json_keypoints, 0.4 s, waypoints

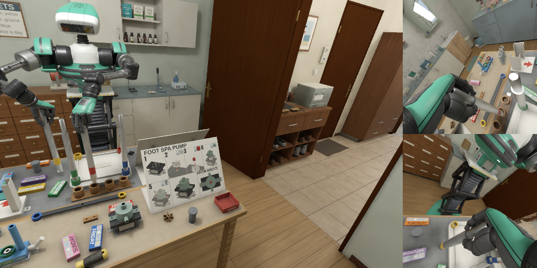R 427 -227 320, -1 0 -100, -81 59 1, 19, tips 14 29 125, 24 63 126, 6 64 125, -11 43 56, -22 42 51. L 646 -62 362, 0 0 -100, -82 57 0, 20, tips 15 -29 124, 25 -63 125, 7 -64 125, -10 -42 56, -22 -41 51. Base. Camera 1579 -29 772, -77 46 -44, 48 87 8
{"right": {"points": [428.3, -227.0, 440.0, 443.4, -238.2, 319.9, 411.6, -215.1, 320.2], "thumb": [14.5, 29.1, 124.6], "index": [23.6, 62.6, 126.0], "middle": [5.5, 64.2, 124.9], "ring": [-10.6, 42.8, 56.1], "little": [-21.9, 42.0, 51.1]}, "left": {"points": [646.1, -62.3, 481.9, 629.4, -51.0, 361.9, 662.0, -73.8, 361.8], "thumb": [15.3, -28.6, 124.0], "index": [24.6, -63.1, 125.5], "middle": [6.7, -63.7, 125.3], "ring": [-10.4, -41.8, 56.3], "little": [-21.8, -41.4, 51.5]}, "base": [0.0, 0.0, 0.000]}

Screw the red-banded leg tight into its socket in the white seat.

{"right": {"points": [421.9, -227.1, 442.4, 432.2, -233.8, 322.5, 412.8, -219.5, 322.4], "thumb": [16.6, 53.2, 116.6], "index": [21.6, 48.1, 121.0], "middle": [6.0, 53.9, 120.7], "ring": [-9.9, 42.3, 55.7], "little": [-21.2, 41.0, 51.6]}, "left": {"points": [640.2, -62.3, 485.2, 630.2, -55.1, 365.2, 650.7, -69.7, 365.3], "thumb": [17.3, -49.8, 116.7], "index": [22.4, -51.8, 122.0], "middle": [5.9, -53.1, 120.6], "ring": [-10.6, -42.0, 55.8], "little": [-21.1, -40.5, 52.3]}, "base": [-84.0, 1.1, 0.003]}
